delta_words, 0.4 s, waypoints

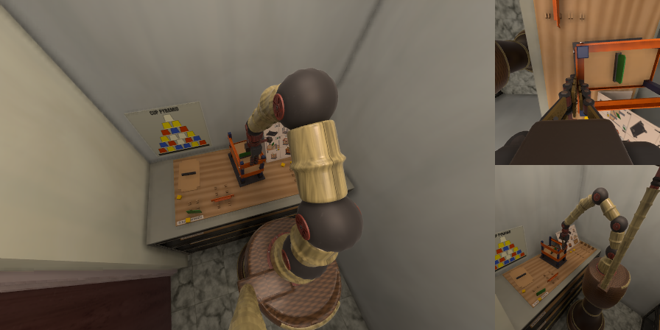R 36 791 519, 1 100 0, -32 0 95, 2. Base. Camera 1054, 0 85 53, 100 0 0

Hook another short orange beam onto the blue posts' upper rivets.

R right 1 down 7 ccw 1 close 2 B500500500
